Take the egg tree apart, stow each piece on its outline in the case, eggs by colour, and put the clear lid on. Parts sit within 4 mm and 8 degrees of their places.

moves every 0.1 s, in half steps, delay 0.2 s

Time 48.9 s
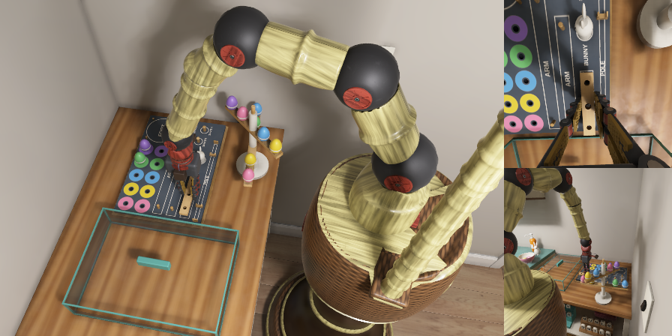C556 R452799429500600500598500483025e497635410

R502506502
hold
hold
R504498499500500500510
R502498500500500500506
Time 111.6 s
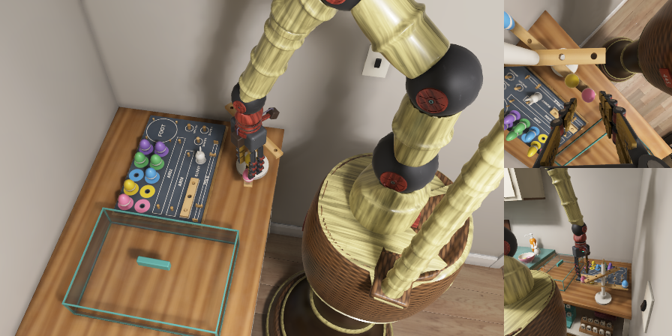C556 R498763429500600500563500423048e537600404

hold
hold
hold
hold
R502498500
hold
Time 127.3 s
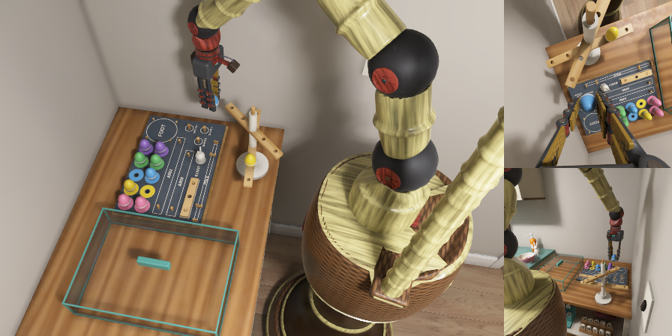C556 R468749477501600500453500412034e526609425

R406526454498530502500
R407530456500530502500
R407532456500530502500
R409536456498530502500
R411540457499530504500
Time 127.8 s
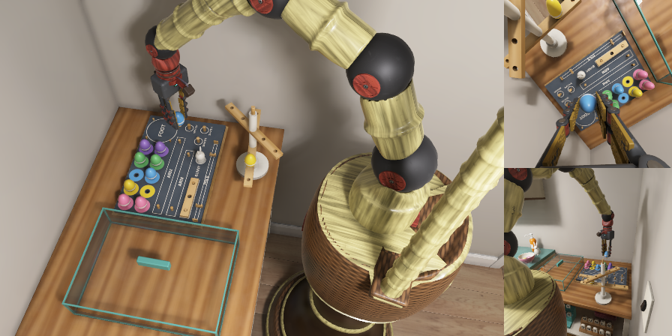C556 R445755467501600500433500426034e510618422

R413546459501530504500
R420554460500530502500
R424562463500530502500
R433572469500526502500
R445580475501522504500
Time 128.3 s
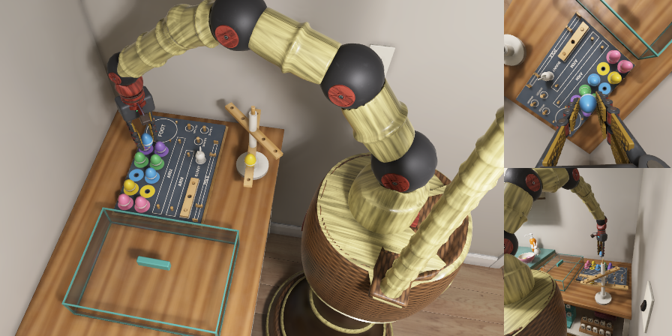C556 R419768455501600500414501449034e494634418

R465578484501514504500
R484570491501508504500
R496550499
R502534502
R503518504
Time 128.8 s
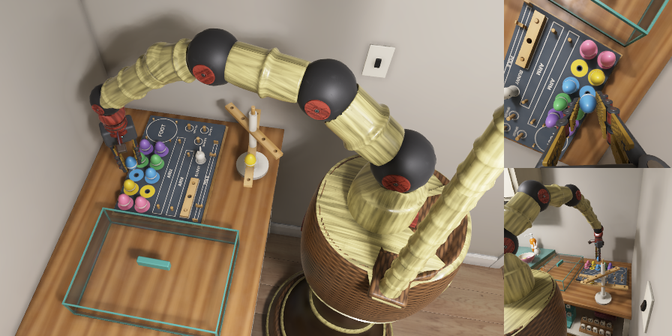C556 R406786449501600500407501464034e483653416

R505510503
R504504501
hold
hold
hold
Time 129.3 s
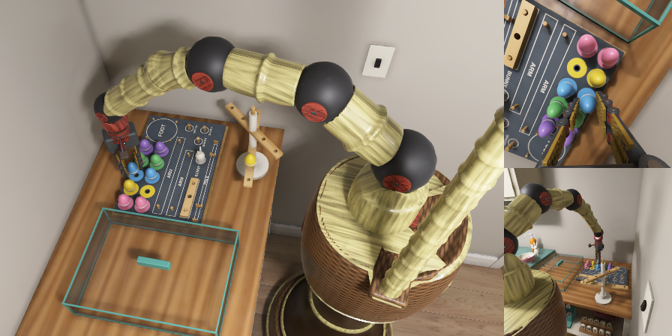C556 R405794449499600500406500465034e482658417

R502496502
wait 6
R505496503
hold
hold
hold
hold
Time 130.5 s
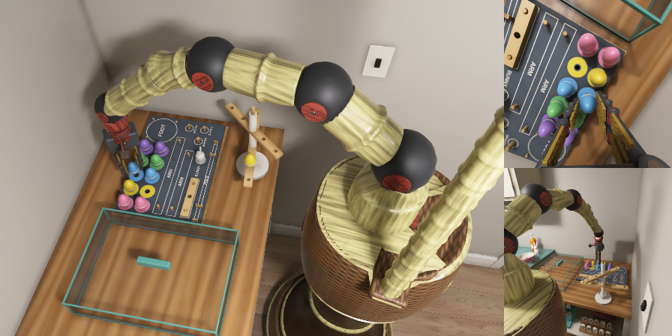C556 R406794449500600500406500465034e482658417

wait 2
R505500503
R507506505
R507516505
R505520503502500500500
R502518502
R502514500
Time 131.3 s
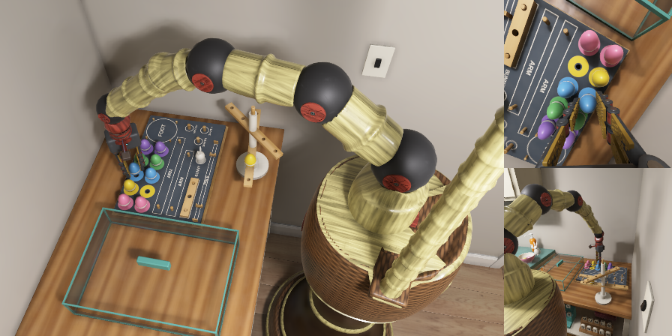C556 R406797450500600500406500465034e482659418

hold
R502500502
hold
hold
R502498502500500500510
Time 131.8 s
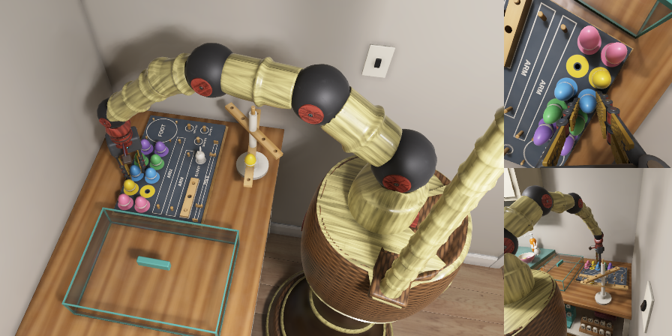C556 R406800450500600501406500465034e481662418

R504498501500500500507
hold
hold
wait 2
R502494500
hold
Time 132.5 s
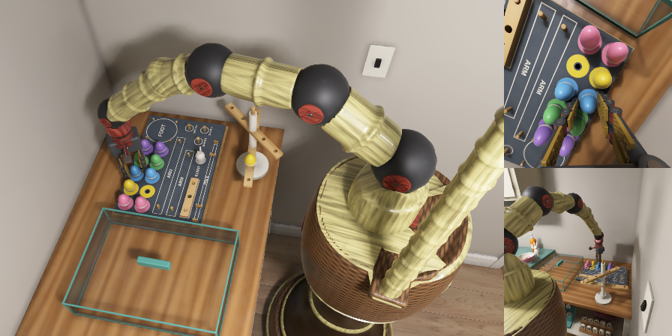C556 R406800450500600501406500465040e481662418

hold
hold
R502478502
R502454502
R504424501500498500500
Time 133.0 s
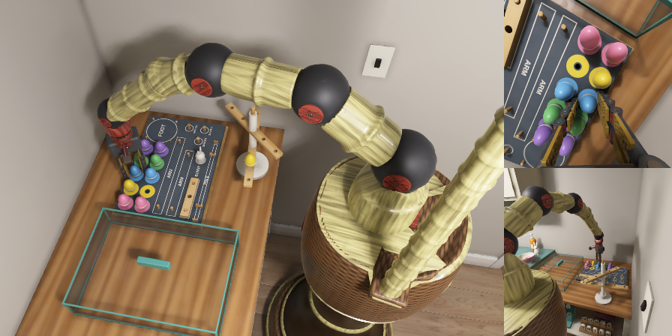C556 R406800450500600501406500465041e481662418

R514408497500494500507
R528402497500482500500
R542408496500472498500
R554424496500466498500
R558438498500462498500
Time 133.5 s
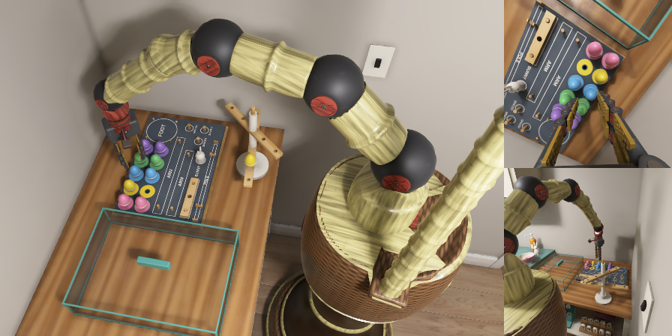C556 R408782449499600501409500459041e486646416

R566452496500460498500
R568456496500460498500
R574462495499462496500
R574466495500462498500
R576470494500462498500
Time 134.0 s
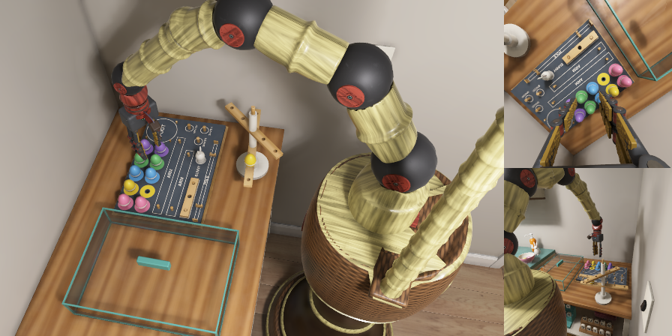C556 R426765448499600501430500428048e498628414

R578474494500462498500
R579476496500462498500
R579478496500462498500
R578480494500462498500
R578482494500462498500
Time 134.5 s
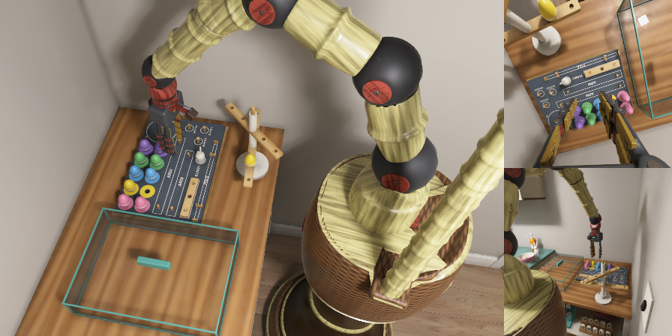C556 R446758447499600501459501409048e510615412

R578484494500462498500
R580486494502462498500
R580486494502462498500
R580488494500462498500
R580492494500462498500
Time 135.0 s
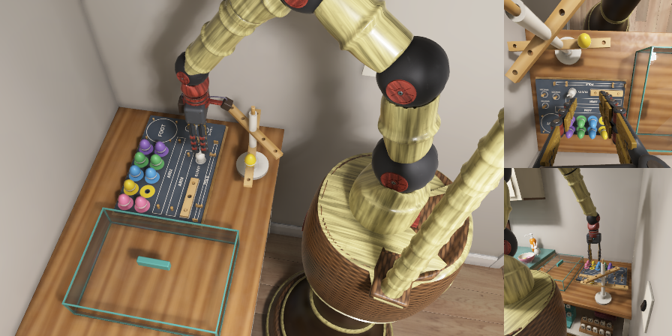C556 R466755445499600501494501400048e523605410

R580494494500462498500
R584498493502462498500
R586504492502464498500
R580516494500472498500
R568528496500482498500
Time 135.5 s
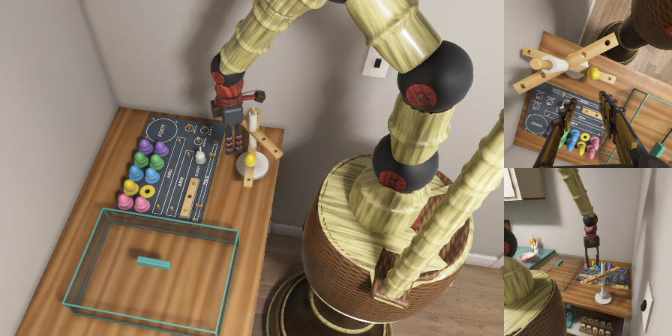C556 R488754444500600501529502404048e535599408

R542534498500490498500
R516530501
R504522499
R502512498
R502502498
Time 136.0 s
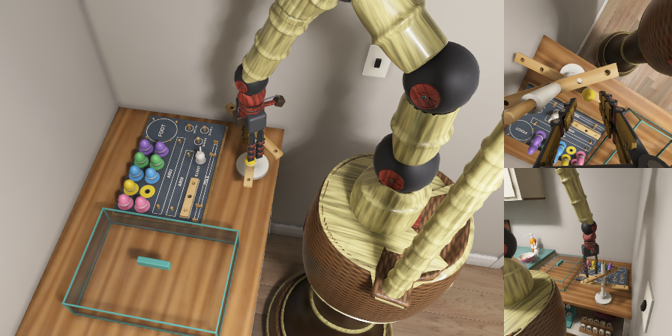C556 R499762443500600501541501409048e538600410

hold
hold
hold
hold
hold
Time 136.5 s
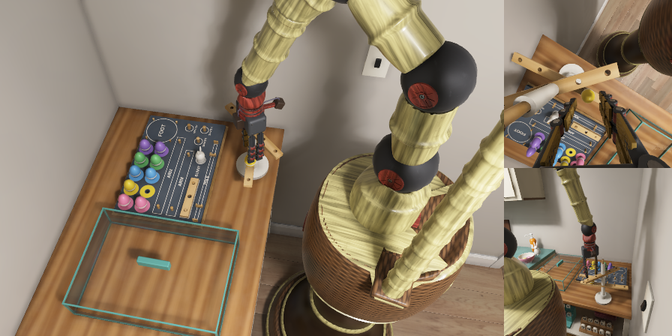C556 R499763443500600501540501409048e537601411

hold
R500498498
hold
hold
hold
hold
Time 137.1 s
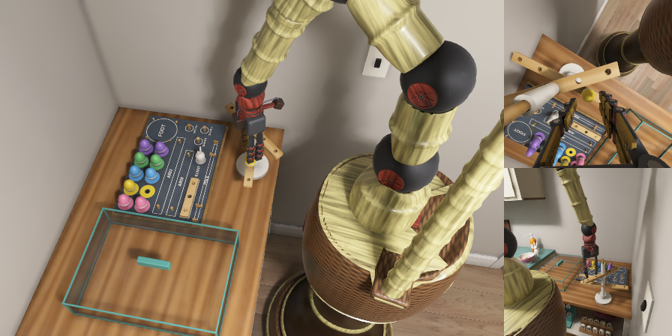C556 R499763443500600501540501409048e537601411

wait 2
R502512500
R502528500498500500500
R504542499
R502546500498500500476
R502540500500500502500
R502526500
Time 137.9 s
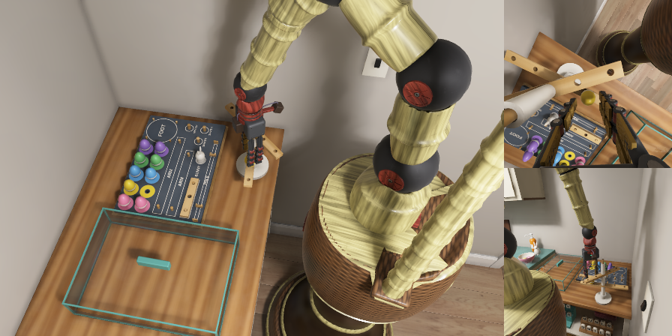C556 R499769443501600500540500409048e534605414

R506512497
hold
hold
hold
hold
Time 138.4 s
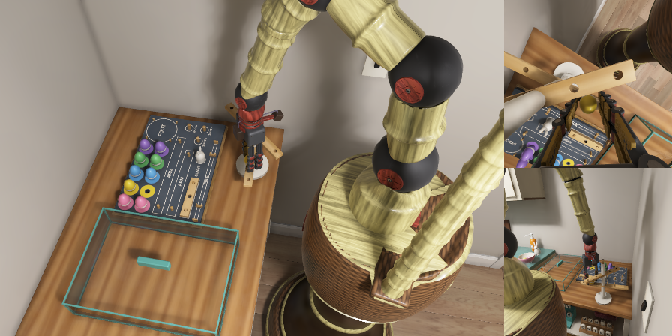C556 R499776443500600500540500409041e530610417

hold
R502484500
R502468500
R500446498
R495436497
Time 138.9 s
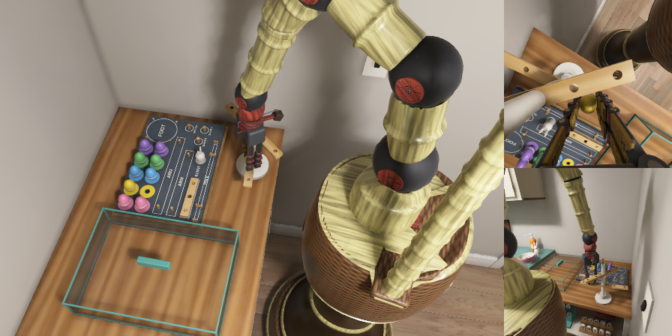C556 R499775443500600500540500409034e531609417

R473440497500498500500
R448458493500494498500
R417488491498488498500
R396510488498484500500
R390524487498482502500
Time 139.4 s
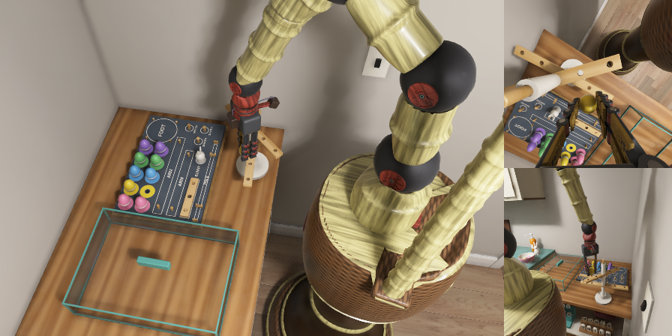C556 R496762442499600501541501409034e535601410

R392530487500482502500
R398534486500482502500
R398536486501480504500
R396536488499480504500
R396538488499480504500
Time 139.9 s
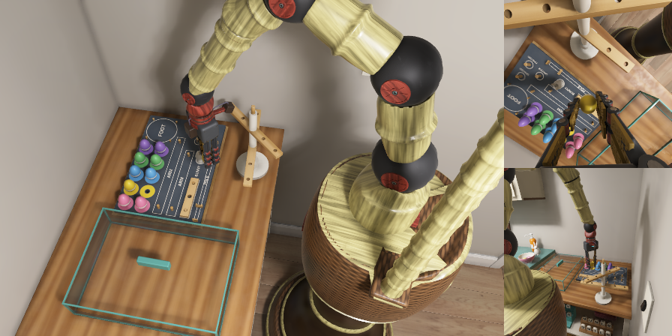C556 R465768439502600500556499417034e517612411

R396536488501482504500
R394536489501482504500
R397536490500482502500
R401538490500482502500
R417544493501486504500
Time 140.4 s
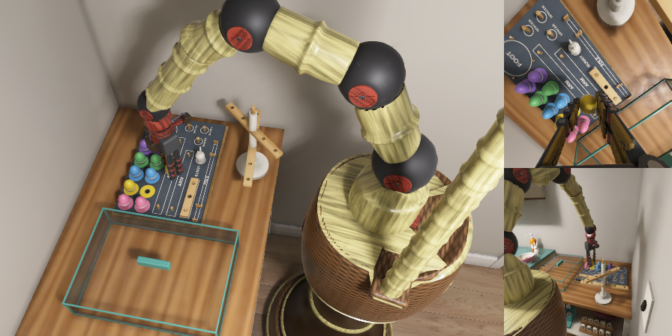C556 R437778436501600500569500428034e499628410

R440548495499492504500
R469542497499496504500
R490532500
R502520502
R504512501
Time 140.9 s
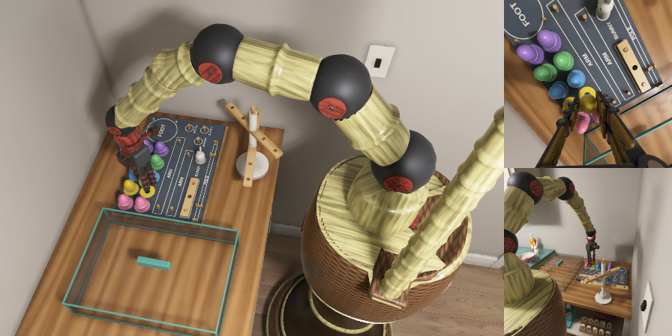C556 R417791434501600500577499436034e486645410

R502504502
hold
hold
R502496502
hold
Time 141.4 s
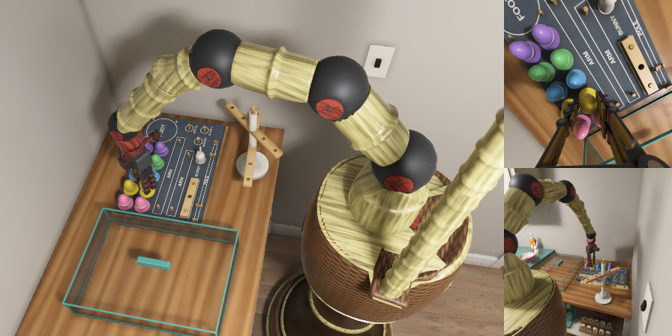C556 R417794434500600500577500436034e486647410

hold
R504496501
R505494503
hold
hold
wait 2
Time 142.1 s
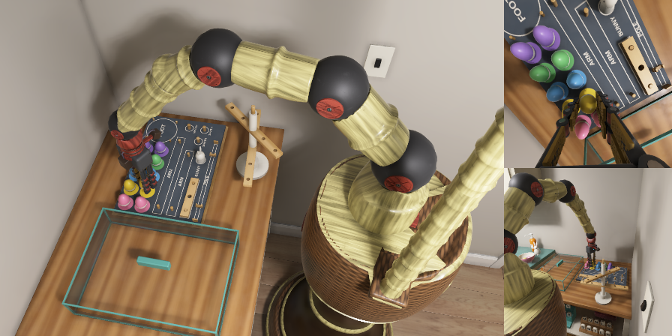C556 R417794434500600500577500436034e486647410

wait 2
R502502500498500498500
R502508498
R502516498498500498500
R502520500
R504520501
R502514502
R504508499
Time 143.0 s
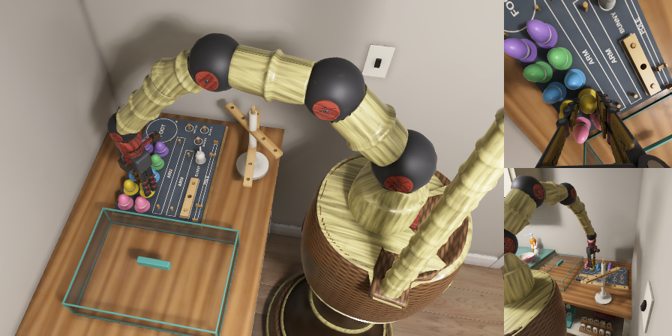C556 R417798434501600498577498436034e484651411

hold
hold
R504500499500500500510
R504500501500500500507
hold
hold
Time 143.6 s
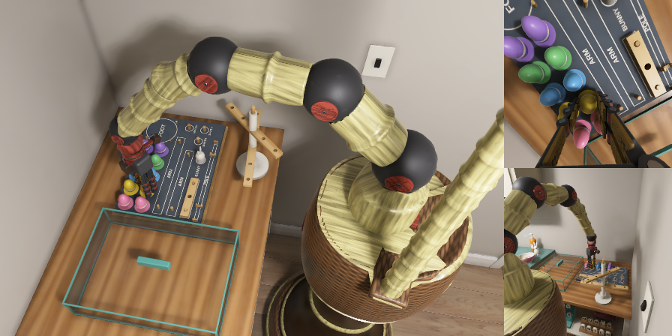C556 R417800434501600499577498436034e484653411

R502496500
hold
hold
hold
hold
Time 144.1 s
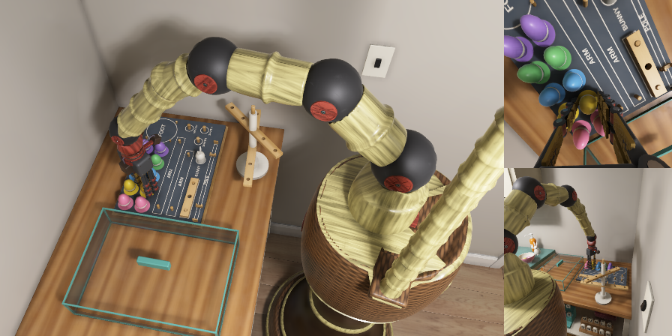C556 R417800434501600499577498436041e484653411

R502478502
R502458502
R507432503
R517418505500502500500
R537408512500508500500
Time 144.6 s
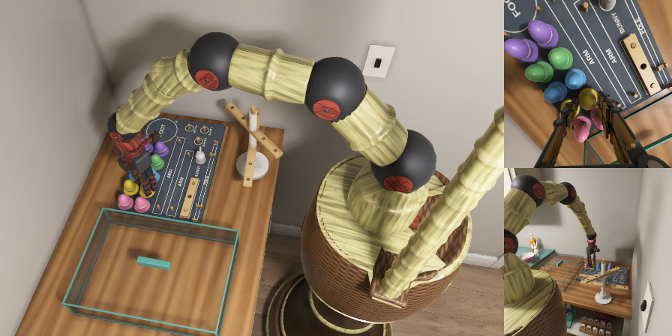C556 R417795434501600499577499436041e485649410

R556412518500512498500
R569418524500518498500
R578426526500522498500
R582432528500522498500
R585434529500522498500
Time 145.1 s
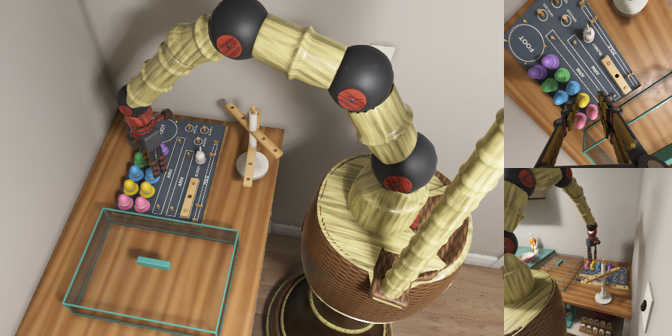C556 R429773438500600499569499428041e496630410

R589436529500524498500
R589438529500524498500
R589438529500524498500
R589440529500524498500
R591440528500522498500
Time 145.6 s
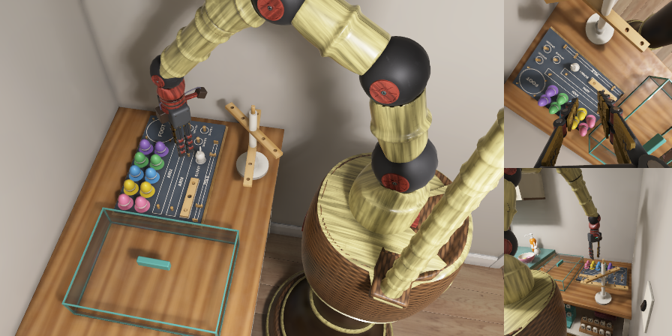C556 R451756445499600499553500415041e514612411

R591440528499522496500
R589438529501524496500
R588438527502524498500
R588438527500524498500
R588440527500522498500
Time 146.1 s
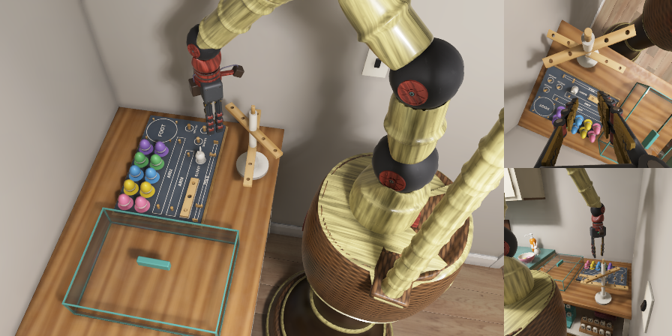C556 R474741453499600500534500406041e533598409

R587442529500520498500
R582448528502516498500
R569466522502510498500
R550488515500506498500
R528510507
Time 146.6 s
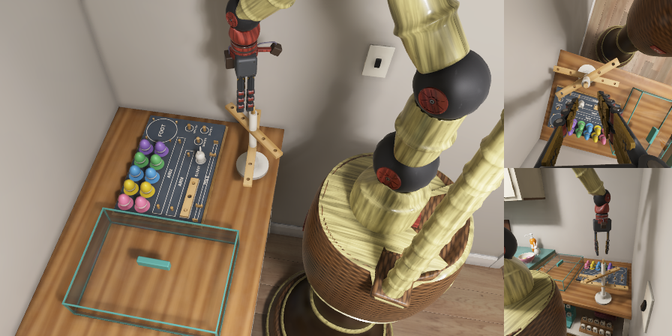C556 R496726460499600500517501401041e551589404

R511520504
R504520499
R502512500
hold
hold
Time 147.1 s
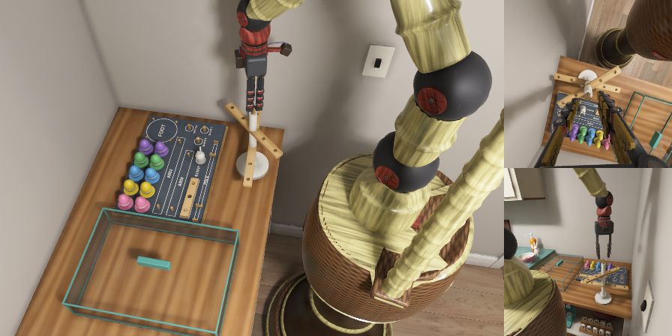C556 R501730462500600500515500401041e553589405

R504496497
hold
hold
hold
R499498496
hold
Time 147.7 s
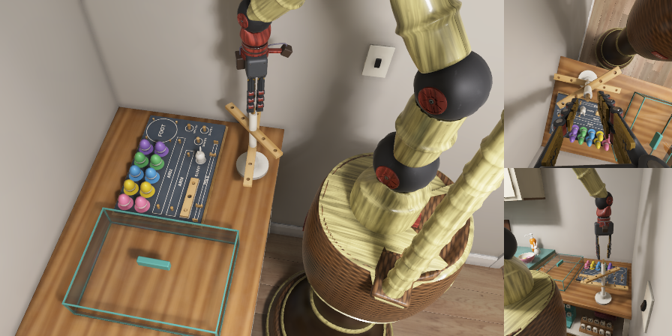C556 R501730462500600500515500401041e553589405

R501498496
hold
hold
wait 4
R502514500
R502532502
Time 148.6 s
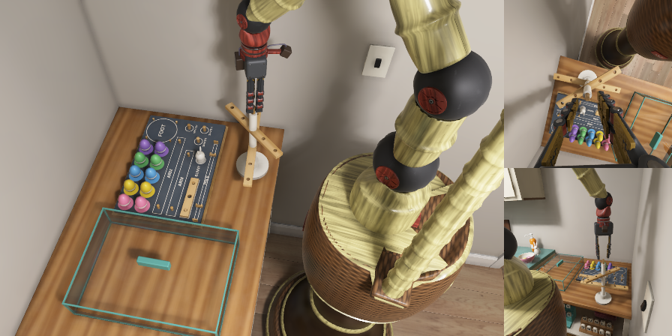C556 R501731461500600500515500401041e553589405

R504550501
R502554500502500500460
R504546497
R502530498
R504514497500500500500
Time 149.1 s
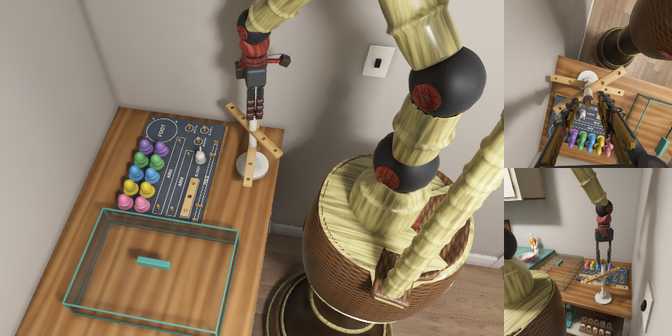C556 R501740462500600500515500401041e548593410

hold
hold
hold
hold
hold
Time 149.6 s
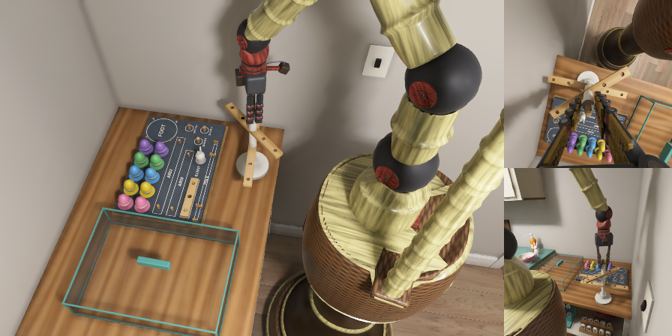C556 R501745462500600500516500401024e546595412

R502484498
R502468498
R502442498
R502422498
R502402498
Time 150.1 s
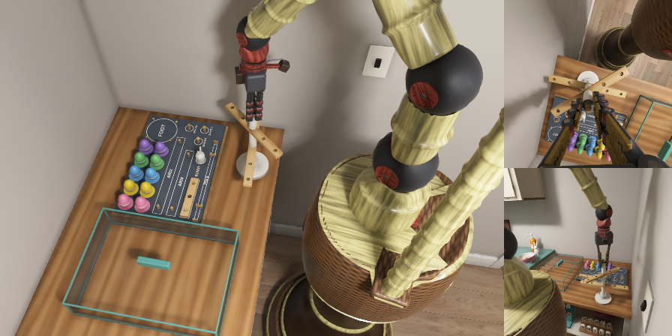C556 R501742462500600500516500401021e548594410

R502394498
R500402498
R494420501
R479454510
R463488519
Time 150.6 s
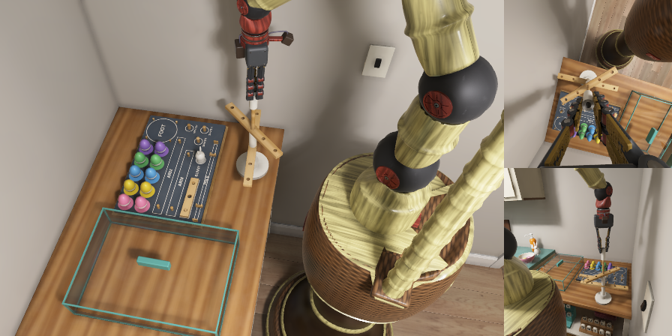C556 R501719461500600501515501401021e558586400

R448530526498502500500
R437558532
R433576533500502502500
R434580530502502502500
R438582528502502502500
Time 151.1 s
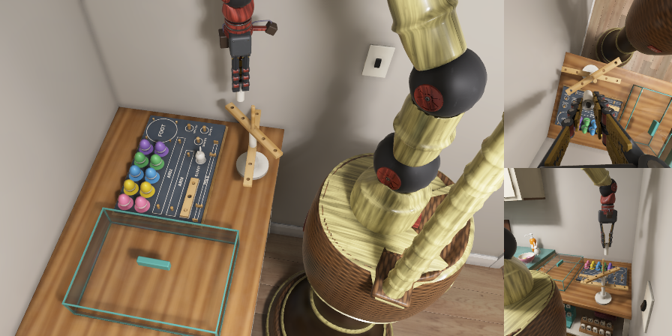C556 R492717466501600499515499401021e549589407

R438584528503504504500
R440586529
R442588529502502502500
R442590527502502502500
R443592525
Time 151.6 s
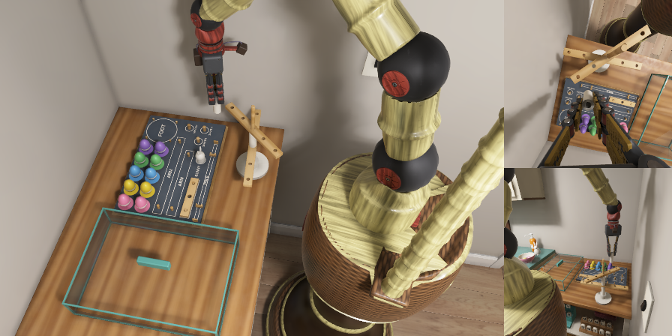C556 R474740474501600499512499401021e530604422

R449594523502502502500
R455594520502504502500
R466588514
R477576508
R491554504
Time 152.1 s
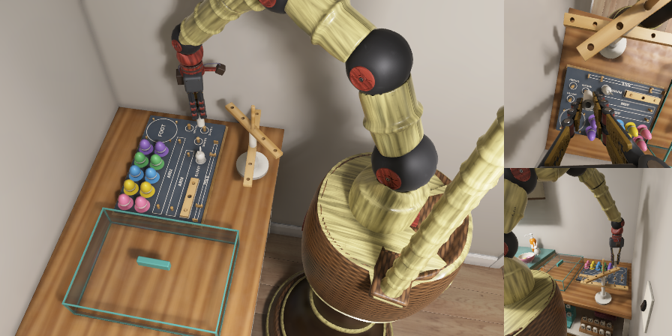C556 R458767483502600499510499400021e514624433

R498536498
R502520498
R502512498500500502500
hold
hold
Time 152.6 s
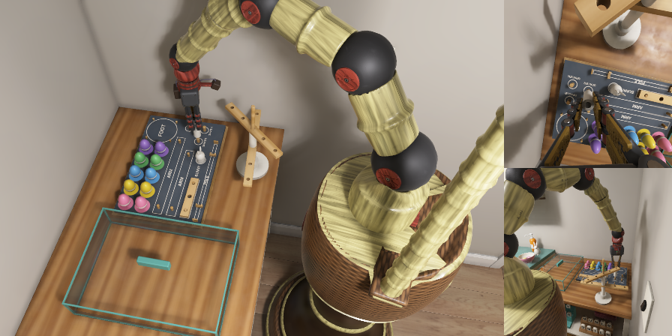C556 R455782484501600500509500400021e508635437

hold
hold
hold
hold
R501496496
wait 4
